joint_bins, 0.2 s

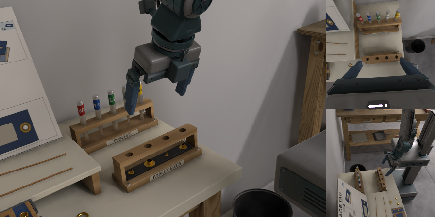R joints -27 17 39 122 -49 43 96, 344 358 172, 40 4 -91, 7 -100 -1, 110. Torso joints 537. Camera -175 662 448, 76 -47 -45, -55 -83 -6

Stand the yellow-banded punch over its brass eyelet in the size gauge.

134 130 126 127 129 124 121 162 128
